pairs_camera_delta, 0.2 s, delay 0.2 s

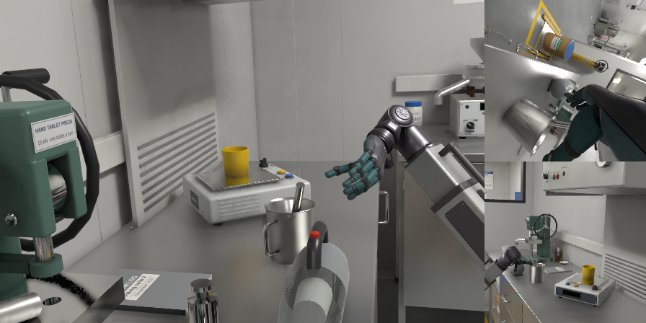R 218 49 1143, -89 45 -3, 21 36 -91, 93, tips 15 -10 122, 21 103 119, 4 105 123, -13 106 119, -28 102 98. Camera 1315, -6 -97 -22

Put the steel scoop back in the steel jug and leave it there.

done
